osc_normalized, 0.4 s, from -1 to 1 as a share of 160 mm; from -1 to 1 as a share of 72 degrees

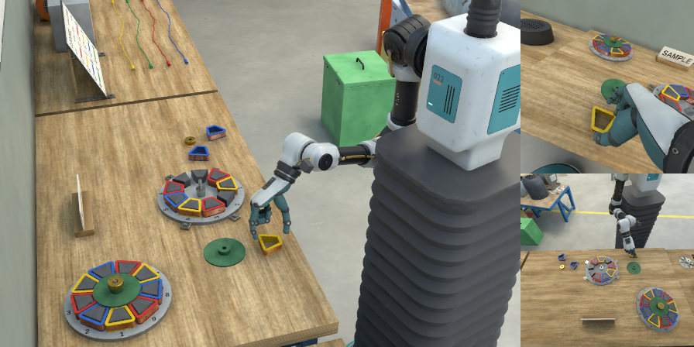R 381 -208 49, 11 39 -91, 96 -27 0, 43, tips 15 6 124, 15 86 125, 6 44 74, -10 40 66, -22 39 60. Base. Camera 1057 851 1093, -43 -70 -57, -85 52 0

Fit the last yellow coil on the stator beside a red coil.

[-0.001, -0.002, -0.147, 0.003, -0.001, -0.016, 0.21, 0.000, -0.019, 0.001, 0.000, 0.026, 0.000, 0.000, 0.000, 0.007, 0.000, 0.001, 0.006, 0.001, 0.001, 0.000, 0.000, 0.000, 0.000]
